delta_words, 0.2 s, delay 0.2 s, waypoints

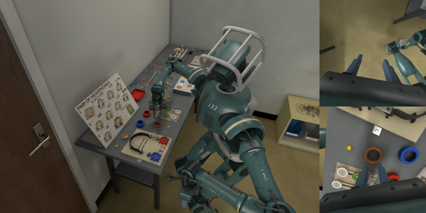R -18 887 1009, 0 100 -1, -98 -1 -22, 26. L 116 883 455, -1 100 0, 39 0 92, 57. Base. Camera 950, 0 62 78, 100 0 0

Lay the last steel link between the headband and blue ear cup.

R right 11 down 21 away 81 cw 33 L right 0 B500500500
